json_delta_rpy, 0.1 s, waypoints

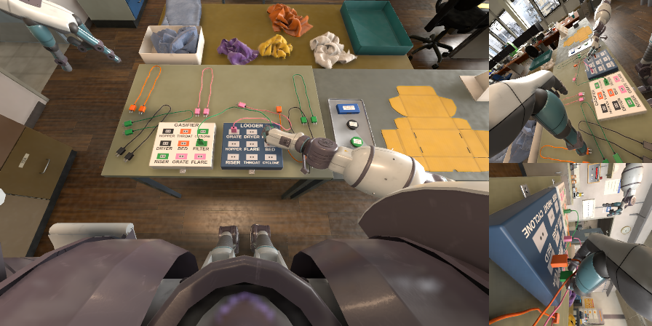R 491 -119 76, 80 11 -59, 5 97 24, 7, tips 18 41 152, 24 80 155, 8 56 80. L 559 467 348, 0 0 -100, -26 97 0, 85, tips 22 14 152, 22 -129 153, 8 -54 93. Base. Head 0 69. Camera 91 0 697, 36 0 -93, 0 -100 0

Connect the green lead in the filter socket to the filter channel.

{"right": {"position": {"x": 2.8, "y": 0.9, "z": 5.2}, "rotation": {"roll": -2.0, "pitch": 0.0, "yaw": 0.5}, "grip": 0.13, "thumb": {"thumb_x": 3.4, "thumb_y": -8.2, "thumb_z": 1.1}, "index": {"index_x": -1.0, "index_y": 3.0, "index_z": 0.0}, "middle": {"middle_x": 0.0, "middle_y": -1.0, "middle_z": 11.0}}, "left": {"position": {"x": 1.3, "y": -0.3, "z": 0.2}, "thumb": {"thumb_x": -0.1, "thumb_y": -0.2, "thumb_z": 0.1}, "index": {"index_x": 0.8, "index_y": -0.1, "index_z": 0.0}, "middle": {"middle_x": 0.1, "middle_y": 0.5, "middle_z": 0.4}}, "base": {"forward": -0.4, "left": -0.2, "turn_left": 0.0}, "head": {"pan": 0.0, "tilt": -0.4}}
